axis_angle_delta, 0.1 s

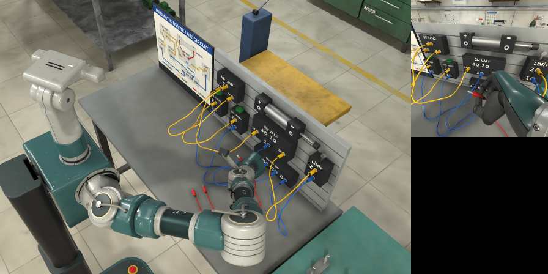R 547 -128 211, 15 59 -79, 98 -2 17, 0, tips 18 36 106, 19 56 108, 7 46 62, -10 43 55, -22 42 50. Base. Camera -71 -716 1277, 41 53 -74, 79 -61 0

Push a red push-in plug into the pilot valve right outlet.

position: 0.3 0.0 0.0; rotation: -0.10 0.09 -0.99 4.1; gripper: 0.0; thumb: 0.1 0.8 -0.4; index: 0.2 -0.9 -0.5; middle: 0.0 0.0 0.0; ring: -0.1 0.0 0.0; little: 0.1 0.0 0.1
base: 0.0 0.0 0.0
